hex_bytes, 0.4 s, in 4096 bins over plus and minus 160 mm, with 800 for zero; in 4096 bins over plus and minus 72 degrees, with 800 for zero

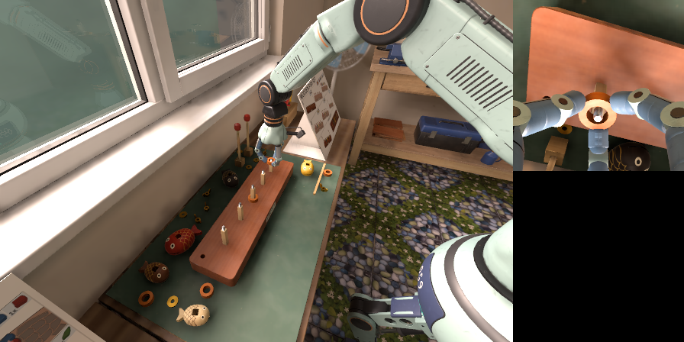R 50 489 672, 0 100 5, -62 4 -78, 25, tips 0 -21 146, 17 10 145, -18 11 146. Base. Camera 592, -1 63 78, 100 1 0

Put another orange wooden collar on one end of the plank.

80E80F9B0800800800ECF8007C381F84C82D82A7A7827839800800800
